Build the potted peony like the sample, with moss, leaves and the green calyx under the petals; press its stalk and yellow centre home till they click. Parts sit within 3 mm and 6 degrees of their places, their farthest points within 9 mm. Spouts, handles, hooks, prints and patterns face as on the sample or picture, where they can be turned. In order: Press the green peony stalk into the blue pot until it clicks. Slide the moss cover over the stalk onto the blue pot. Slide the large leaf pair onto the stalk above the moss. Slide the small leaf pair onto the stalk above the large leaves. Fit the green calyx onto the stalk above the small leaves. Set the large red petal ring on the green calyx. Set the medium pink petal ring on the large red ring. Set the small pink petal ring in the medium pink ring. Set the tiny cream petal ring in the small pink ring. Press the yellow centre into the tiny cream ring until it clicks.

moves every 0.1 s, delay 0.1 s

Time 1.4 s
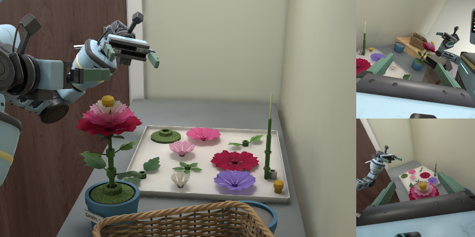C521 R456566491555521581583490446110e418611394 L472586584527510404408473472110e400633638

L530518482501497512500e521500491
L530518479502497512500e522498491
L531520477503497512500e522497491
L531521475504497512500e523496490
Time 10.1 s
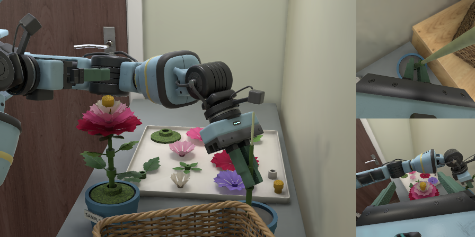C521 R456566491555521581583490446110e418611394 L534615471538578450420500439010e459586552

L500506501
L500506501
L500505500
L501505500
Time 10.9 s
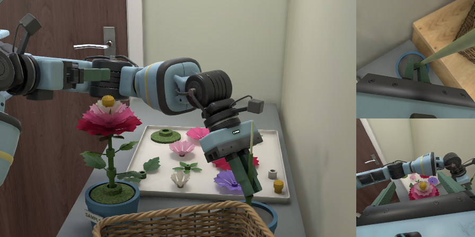C521 R455566491555521581583490446110e418611394 L534619471538578451420500439010e459588552

L501507500
L501508501
hold
hold
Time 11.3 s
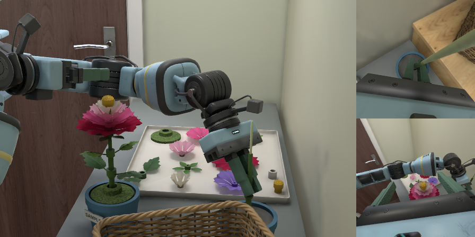C521 R455566491555521581583490446110e418611394 L534619471538578450420500440010e459588553

L501510500
L501513500
L501515500
L501517501
L501517501
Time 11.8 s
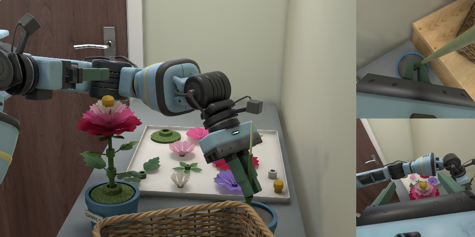C521 R455566491555521581583490446110e418611394 L534620471539578450420501440010e459589553

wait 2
L501510501
L500504501
L500501501
L500499501
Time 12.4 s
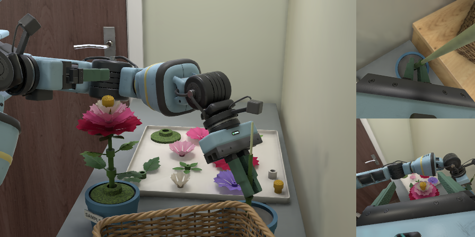C521 R455566491555521581583490446110e418611394 L534620470538578450420500440010e459589553

L500498501
hold
hold
L500500500500500500500
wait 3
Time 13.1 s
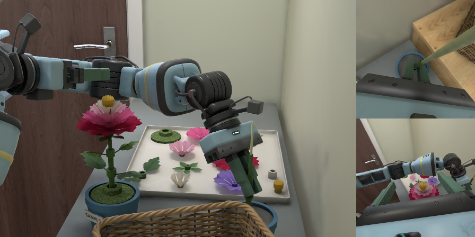C521 R455566491555521581583490446110e418611394 L534620471538578450420500440010e459588552

L500500500500500500515
hold
hold
hold
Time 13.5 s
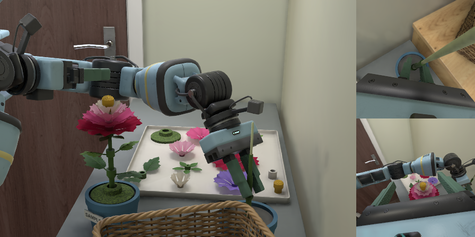C521 R456566491555521581583490446110e418611394 L534620471538578451420500440025e459588552

L498499503
L494495509
L489492519
L485492532
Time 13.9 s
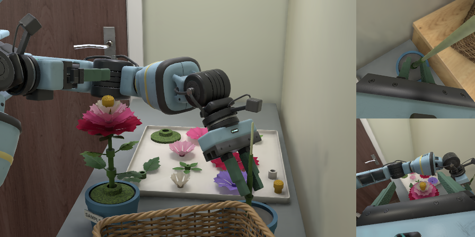C521 R456566491555521581583490446110e418611394 L533619472538578451420500440025e460589556

L483494542500500500528
L482497548
L482499551500499501500
L483500553500496501500
